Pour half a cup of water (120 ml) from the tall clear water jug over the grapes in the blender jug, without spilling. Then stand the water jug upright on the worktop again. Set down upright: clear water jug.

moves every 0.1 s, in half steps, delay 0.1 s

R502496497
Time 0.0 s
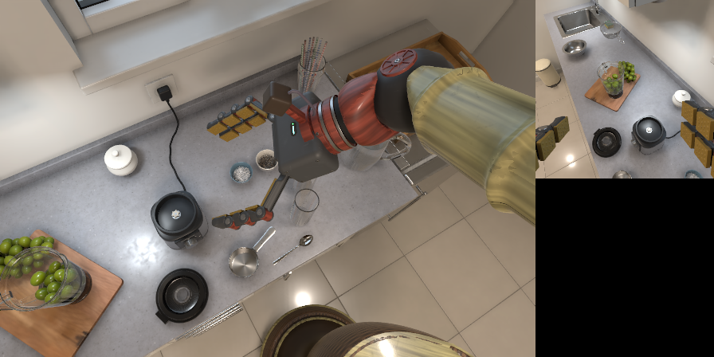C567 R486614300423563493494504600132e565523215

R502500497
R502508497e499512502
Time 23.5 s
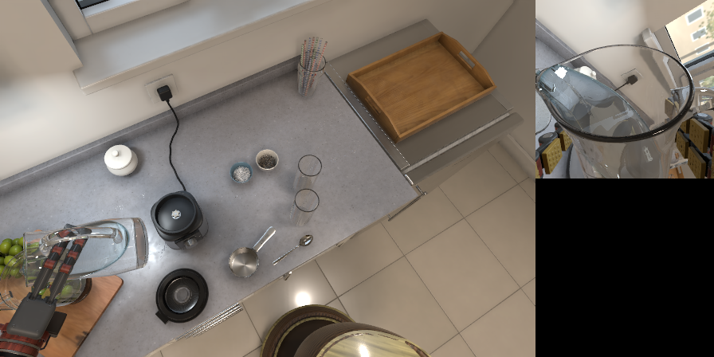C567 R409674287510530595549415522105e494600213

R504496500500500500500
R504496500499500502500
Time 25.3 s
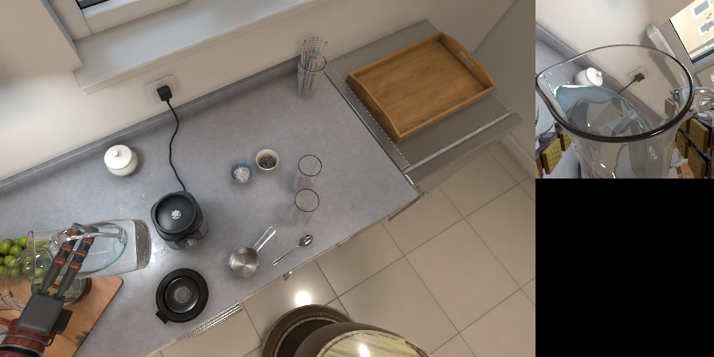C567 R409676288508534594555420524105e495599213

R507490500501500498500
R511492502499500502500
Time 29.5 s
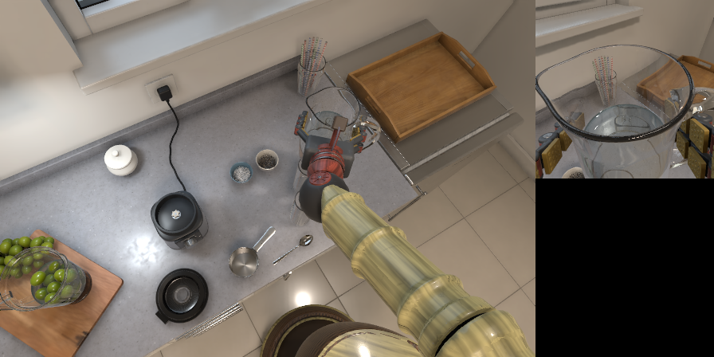C567 R544663358521549584597498477105e564575216

R597496545501516498500
R595498544500516500500
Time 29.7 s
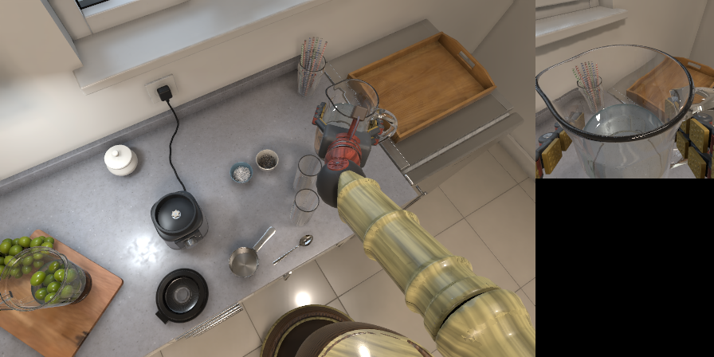C567 R555664363526549584596498472105e564576220

R595502544500516500500
R593508543498516499500
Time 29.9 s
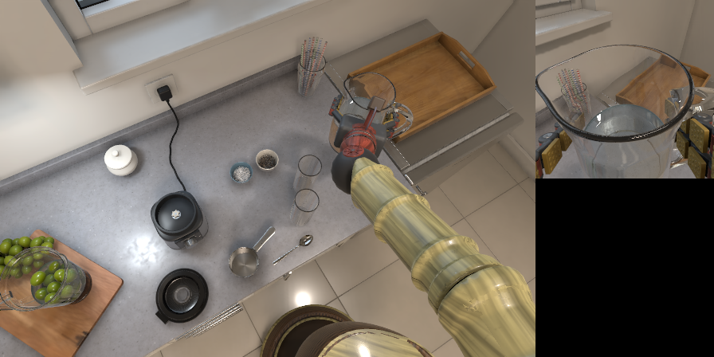C567 R566665369530548582594498466105e564577224

R583528537499514497500
R565550527500510500500
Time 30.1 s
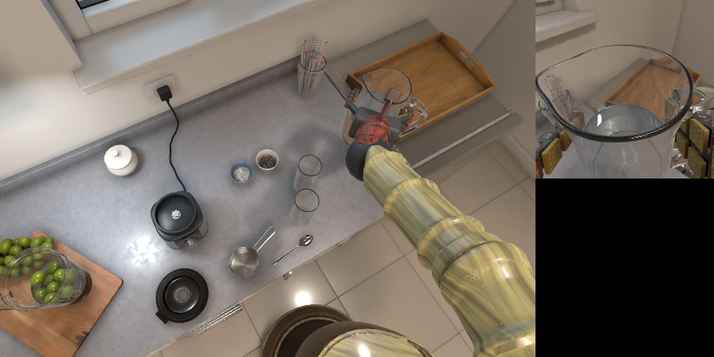C567 R576667375535549580592498461105e565578230

R535576511500506500500
R512588500
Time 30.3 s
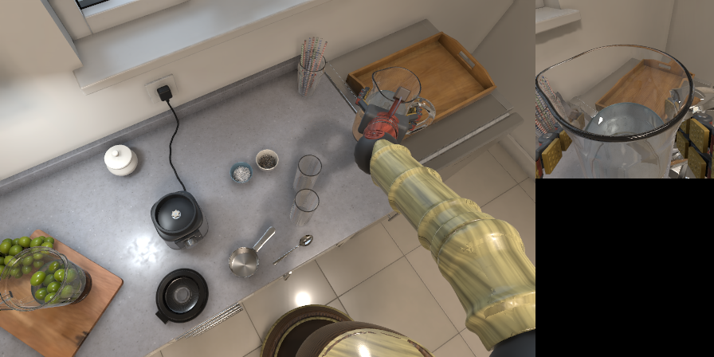C567 R583674379538548579591499458105e565581237

R500596493
R498590492
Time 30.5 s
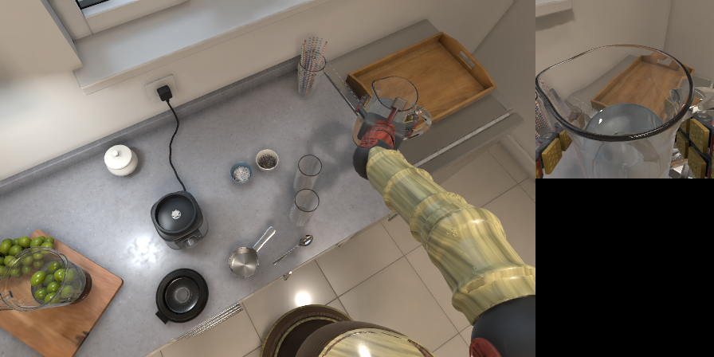C567 R585684380539547579590499457105e565586242

R500574493
R501558494
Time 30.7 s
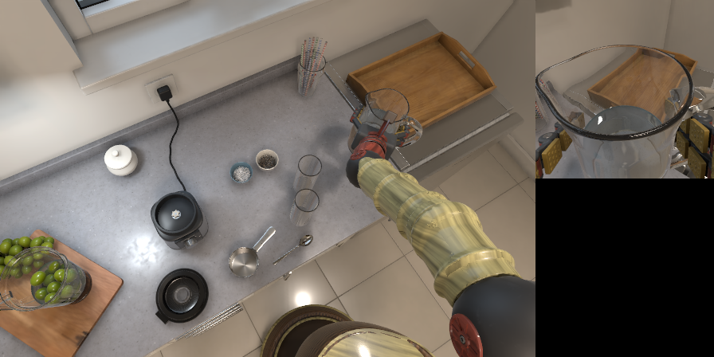C567 R585695379539547579590499457105e565591248

R501538494
R501526494
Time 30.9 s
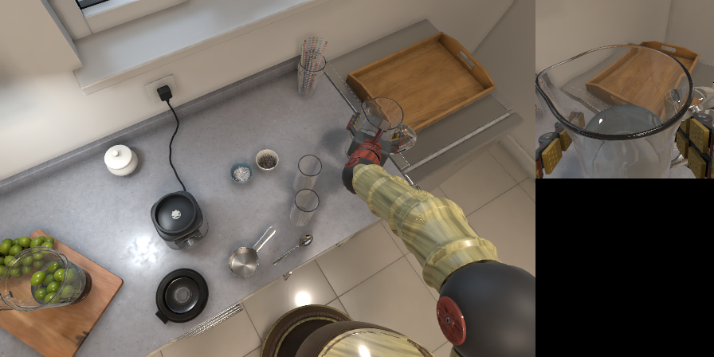C567 R585703379539547579590498457105e564595251

R500512496
R499508495
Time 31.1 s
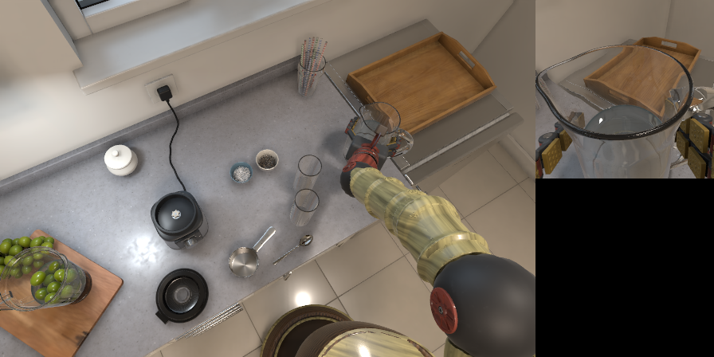C567 R585708379539548579590498457105e564598254

Re501482526
Re500480523
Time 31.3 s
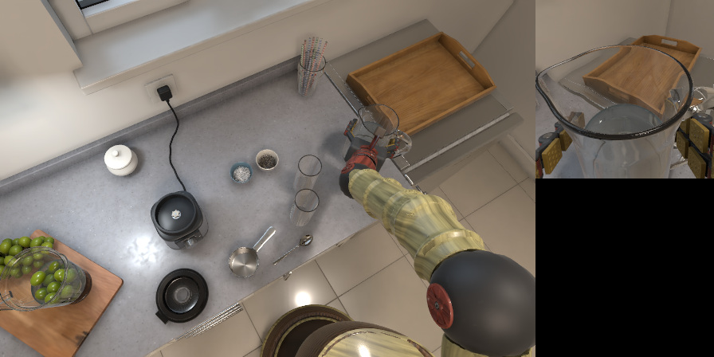C567 R585709379539548579590498457105e564598255

Re501482519
Re501486514
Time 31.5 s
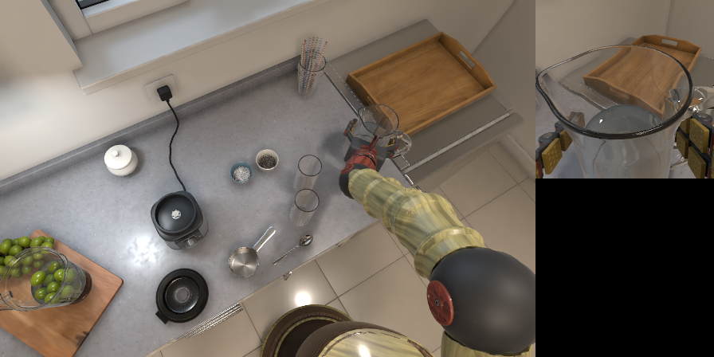C567 R585709379539548579590499457105e564597256

R501494494
Re502488513
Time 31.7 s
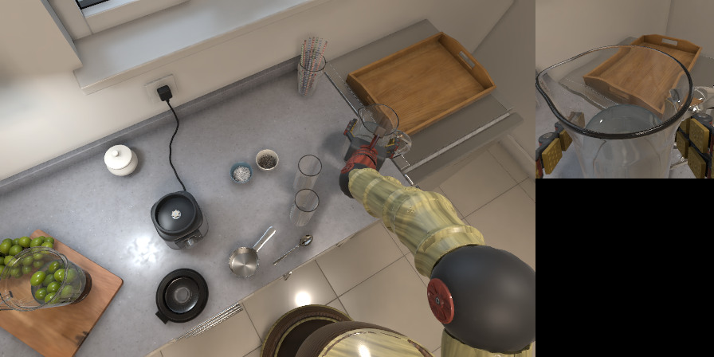C567 R585709379539548579590499457105e564597256

R502500497497500505527
hold
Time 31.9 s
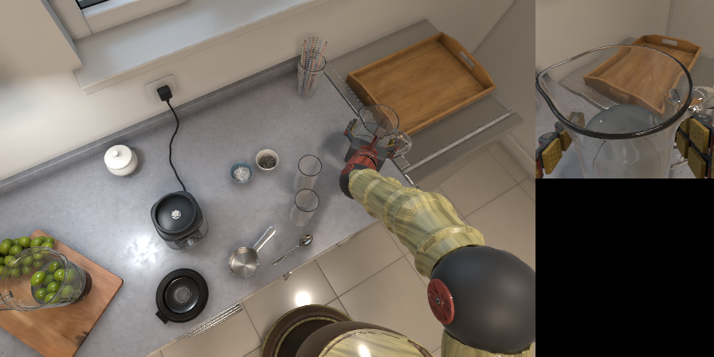C567 R585709379539548579590499457105e564597256

hold
hold
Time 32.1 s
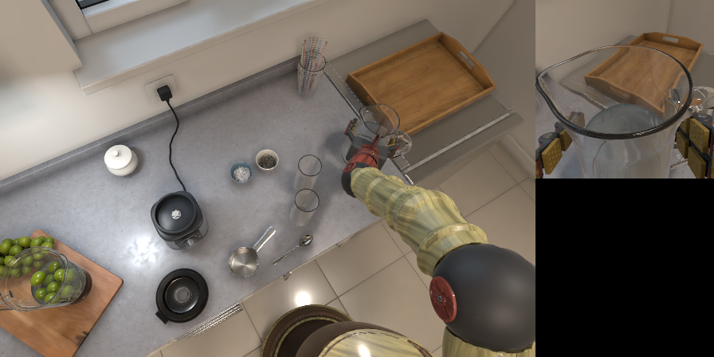C567 R585709380538549579590500457105e564596256

hold
hold
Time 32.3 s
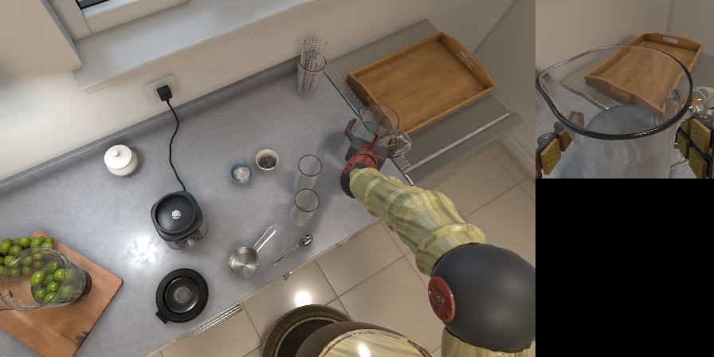C567 R585709379538549579590500457109e564596257

hold
R501500498
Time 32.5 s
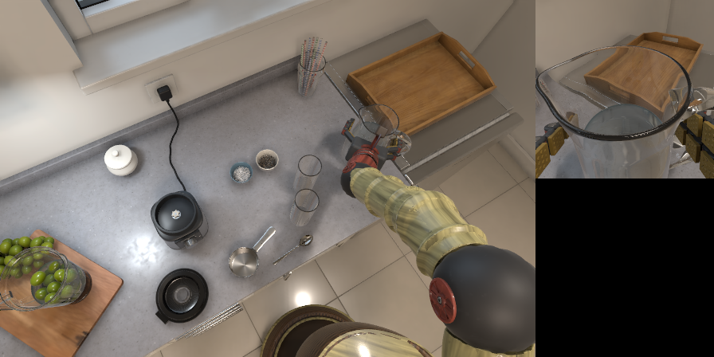C567 R585709379538550578590500457124e564596257

R499498497
R497492489
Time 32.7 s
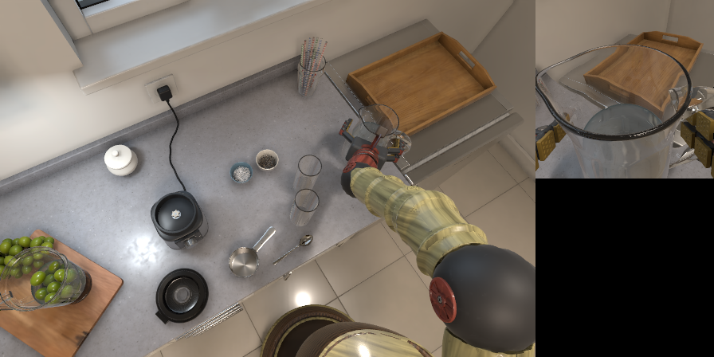C567 R585710379538550578590500457132e564596257

R493486480
R489476468
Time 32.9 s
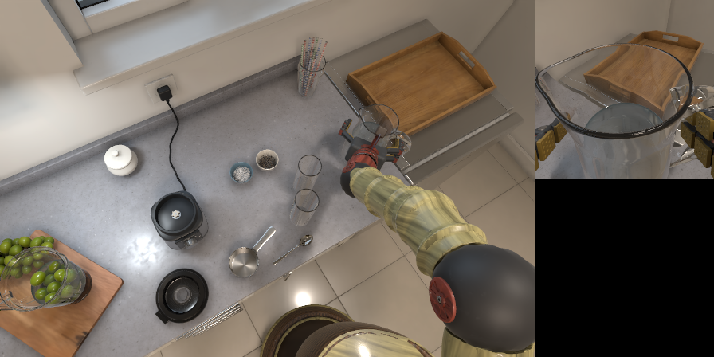C567 R584709378538550578590500457132e564595255

R482470455
R476460446
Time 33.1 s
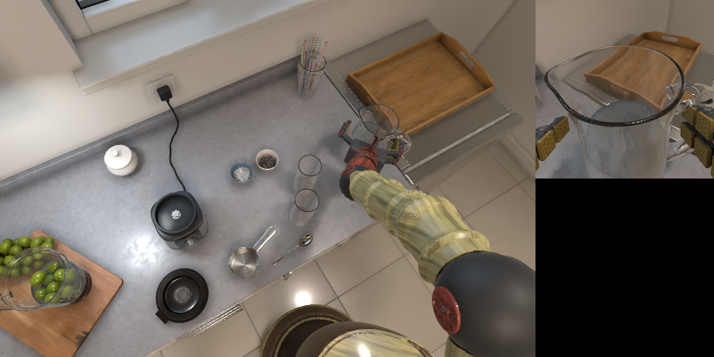C567 R583707376538550578590500457132e564594253

R473452443
R477442445
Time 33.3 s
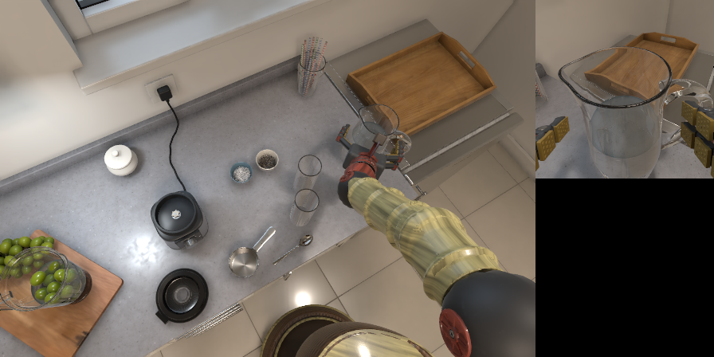C567 R580704370538550578590500457132e563591247

R478438450
R482440459
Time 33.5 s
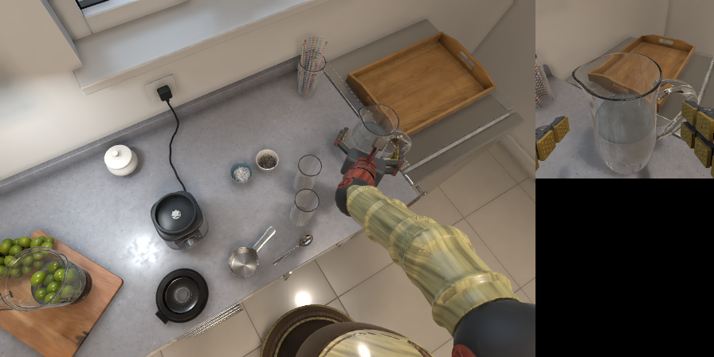C567 R577698364538550578590500457132e563587240

R485450466
R491464476
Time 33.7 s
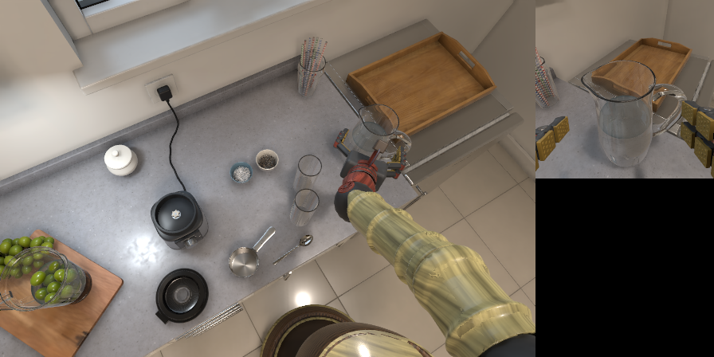C567 R575691359537549578590500457132e563583233

R495476485
R498488492
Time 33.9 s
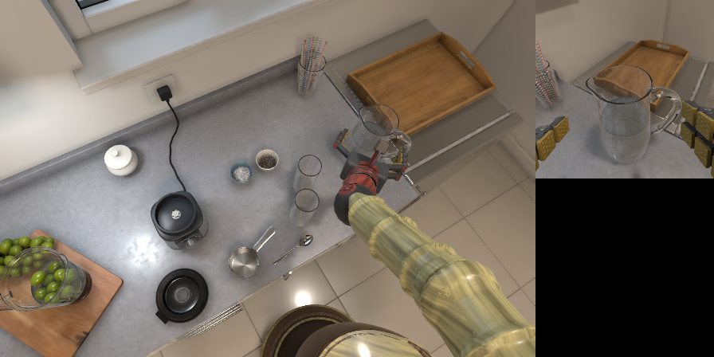C567 R574687356537550578590500457132e563581227

hold
hold
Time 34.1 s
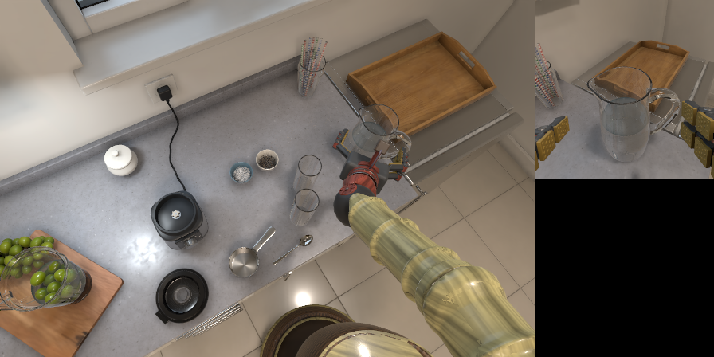C567 R573686356537550578590500457132e564581227

hold
hold
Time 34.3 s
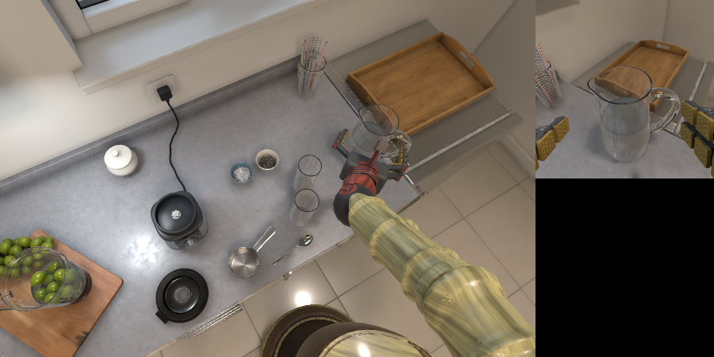C567 R573686356538550578590500457132e563581227

R500496496
R500494493
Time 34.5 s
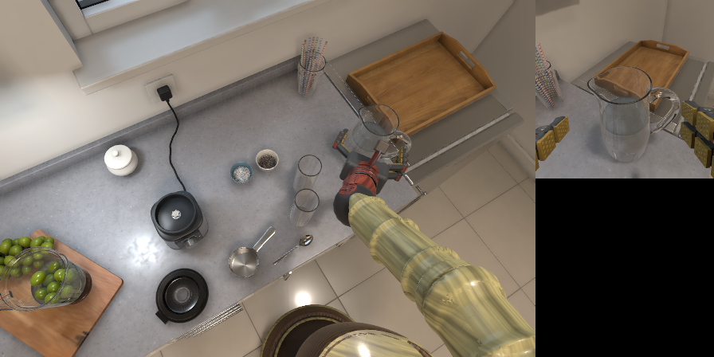C567 R573686356538550578590500457132e564581227

hold
R500496496
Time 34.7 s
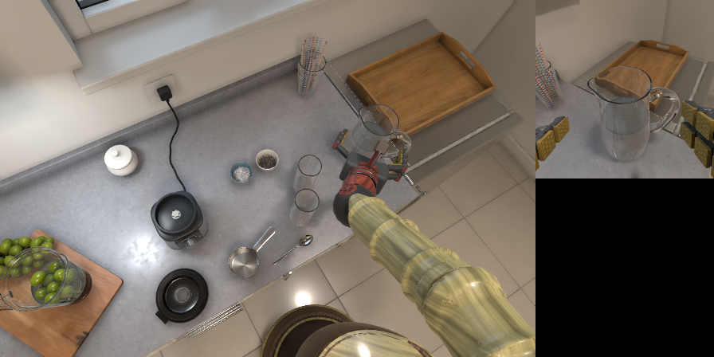C567 R573686355538550578590500457132e564580226

hold
hold
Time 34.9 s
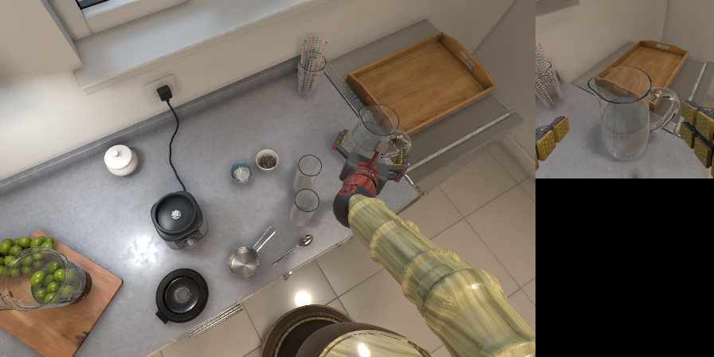C567 R573686355538550578590500457132e564580227

hold
hold
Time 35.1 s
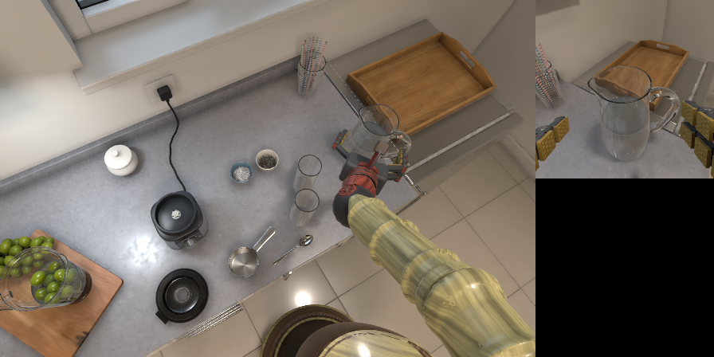C567 R573686355538550578590500457132e563580227

hold
hold
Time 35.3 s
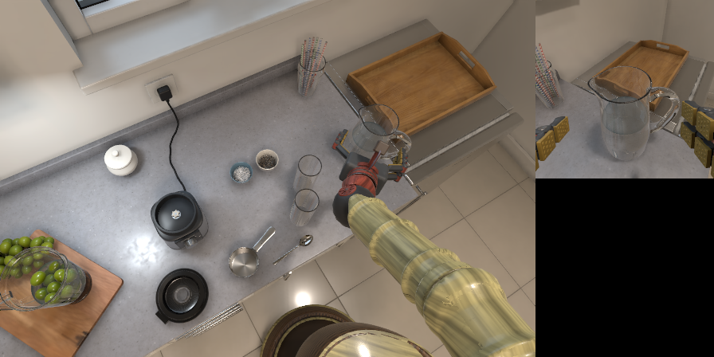C567 R573686355538550578590500457132e564580227

hold
hold
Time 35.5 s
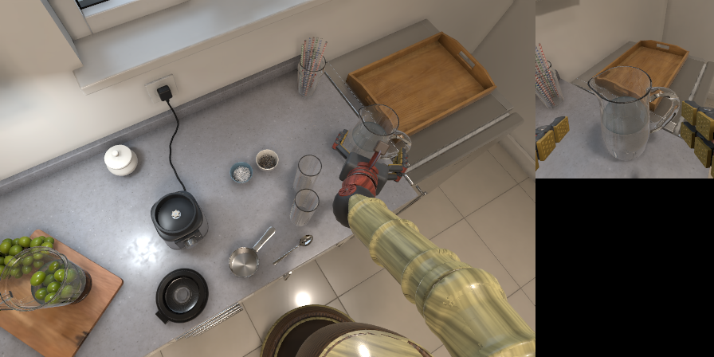C567 R573686355538550578590500457132e564580226

hold
hold
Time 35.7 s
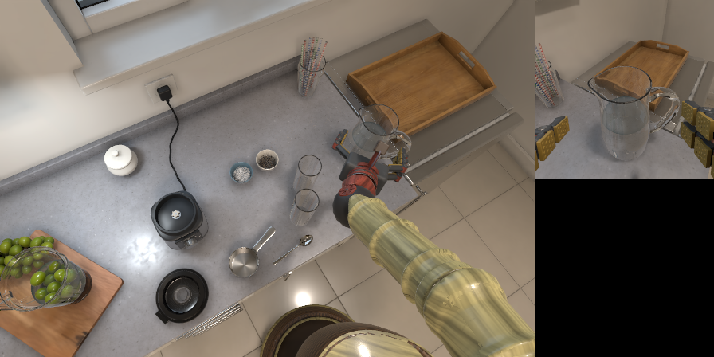C567 R573686355538550578590500457132e564580227

hold
hold
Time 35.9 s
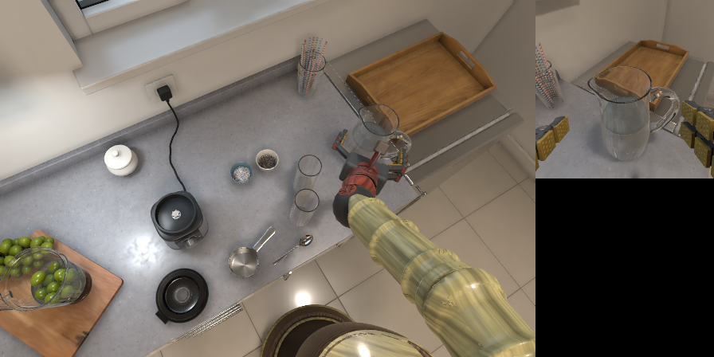C567 R573686355538550578590500457132e564580227

hold
hold
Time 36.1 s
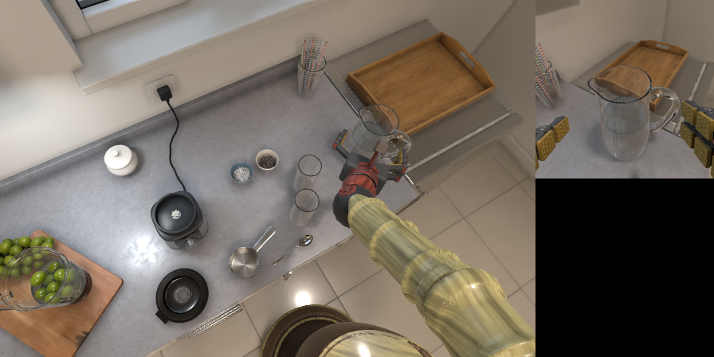C567 R573686355538550578590500457132e564580227

hold
hold
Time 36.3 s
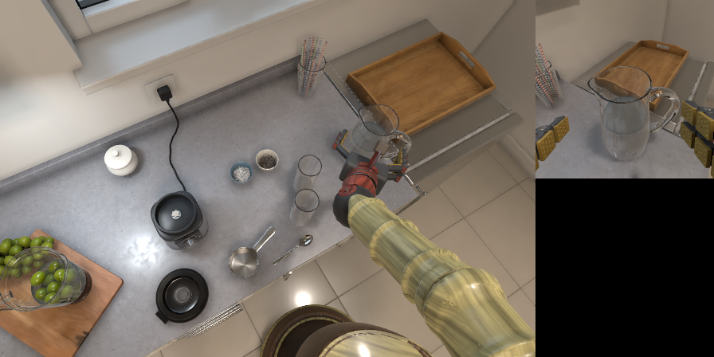C567 R573686355538550578590500457132e564580227

done
